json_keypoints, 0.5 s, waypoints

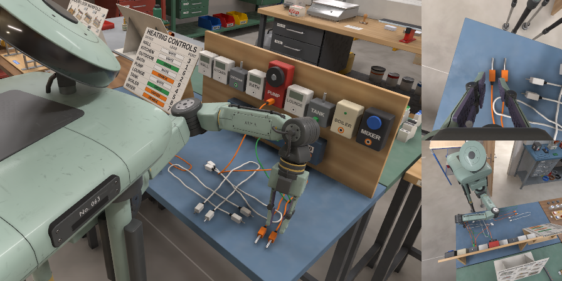R 444 -350 903, -25 1 -97, 4 100 0, 26. Base. Camera -258 -466 1558, 78 35 -52, 44 -90 5
{"arm": {"points": [474.3, -350.3, 1019.2, 443.0, -372.6, 903.3, 444.7, -326.6, 903.1]}, "base": [0.0, 0.0, 0.000]}

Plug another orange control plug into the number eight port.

{"arm": {"points": [474.8, -350.9, 1014.7, 443.6, -371.3, 898.7, 445.1, -329.3, 898.5]}, "base": [0.0, -0.1, 0.000]}
